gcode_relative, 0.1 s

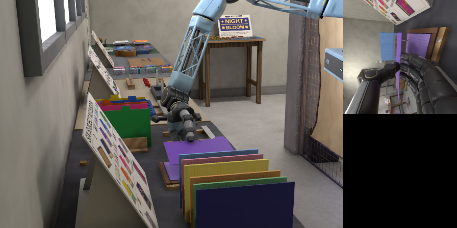R 652 264 88, -26 93 -25, 6 -25 -97, 0, tips 0 -10 175, 30 8 178, 0 8 177, -30 9 178. Camera 561 1594 526, 11 -96 -26, -99 -10 -2

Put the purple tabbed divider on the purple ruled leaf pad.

G91 G1 X-0.7 Y0.6 Z-1.3
